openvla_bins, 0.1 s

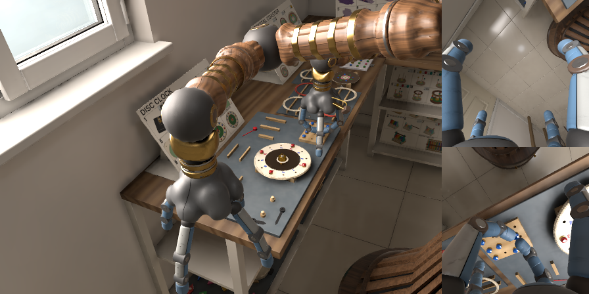R 352 -52 1371, 11 80 59, -97 -4 24, 7, tips 0 -13 163, 119 0 175, 0 13 163, -119 0 175. L -14 178 739, 11 80 59, 48 -56 67, 195, tips 0 110 179, 110 0 179, 0 -110 179, -110 0 179. Camera 867, -11 -80 -59

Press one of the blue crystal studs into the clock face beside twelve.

112 123 121 129 138 136 0 128 128 128 128 128 128 128 128 128 129 128 128 128 128 128 128 128 128 255 128 128 128 128 128 128 128 128 128 128 128 128
